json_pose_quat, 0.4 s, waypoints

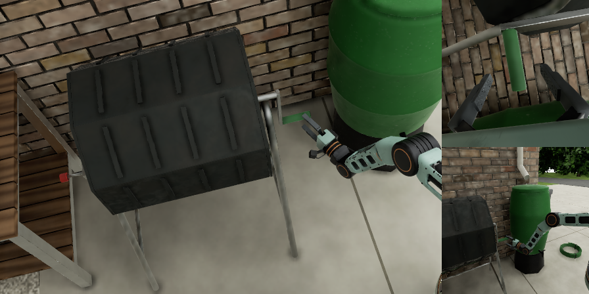R 805 -274 632, 95 -30 8, -6 6 100, 80. Camera 285 617 2355, 37 -33 -87, -82 -55 -15
{"arm": {"position": [0.805, -0.274, 0.632], "rotation": [0.600, 0.539, 0.414, 0.422], "gripper": 0.080}}

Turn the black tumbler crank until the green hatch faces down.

{"arm": {"position": [0.747, -0.256, 0.628], "rotation": [0.598, 0.541, 0.413, 0.424]}}
